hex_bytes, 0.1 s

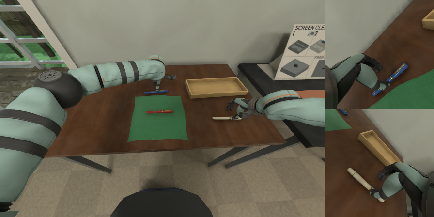R 324 412 290, 0 100 0, 0 0 100, 36, tips 13 15 104, 18 64 105, 3 63 105. L -32 411 470, 0 100 0, 17 0 -99, 36, tips 13 -14 104, 18 -63 105, 4 -64 105. Base. Head -2 38. Camera 454, 0 79 61, 100 -1 0

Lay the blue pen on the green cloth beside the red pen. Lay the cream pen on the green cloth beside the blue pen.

80380080580080080091080481C7FE8008008008007F17F68007FD8068008008008F28007EB800800818804800819800800800800800800
